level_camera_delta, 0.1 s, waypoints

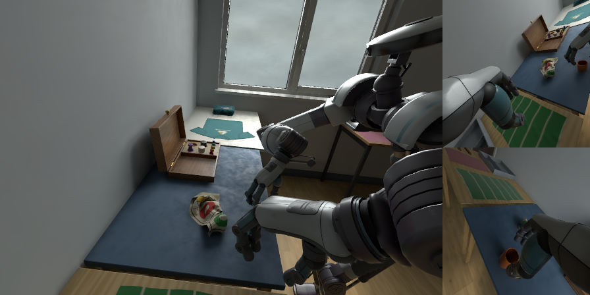R 206 529 630, 0 100 -1, -87 0 -50, 66, tips 21 15 153, 30 101 155, 5 101 154. L 110 320 230, -6 100 5, 77 8 -64, 50, tips 21 -23 153, 30 -93 154, 6 -93 154. Base. Camera 1401, 3 44 90, 100 -7 0

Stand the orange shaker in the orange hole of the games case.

R501513500500500501500t500502500i500499500m500499500 L499499501500500500499t500500500i500500500m500499499 B501499500
